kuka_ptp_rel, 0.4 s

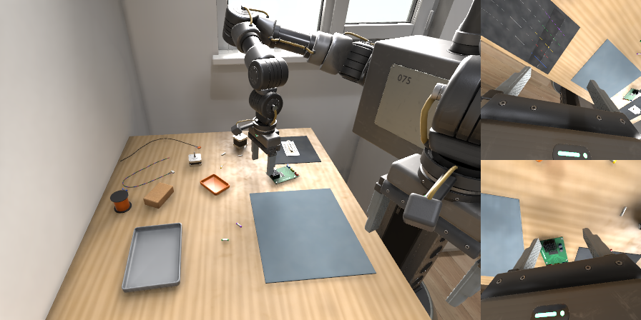R joints 111 40 -117 134 -69 2 1, 396 -264 848, 0 0 -100, 0 -100 0, 82. L joints 135 31 -117 107 -78 36 161, 487 247 1059, 0 0 -100, 0 -100 0, 110. Torso joints 635. Base. Camera 786 348 1367, -37 -73 -57, -89 45 0

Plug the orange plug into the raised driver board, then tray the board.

R: PTP_REL {A1 -0.18, A2 -0.87, A3 0.42, A4 1.61, A5 0.01, A6 0.56, A7 2.67}
L: PTP_REL {A1 0.01, A2 0.06, A3 0.00, A4 0.04, A5 0.00, A6 -0.01, A7 -0.01}
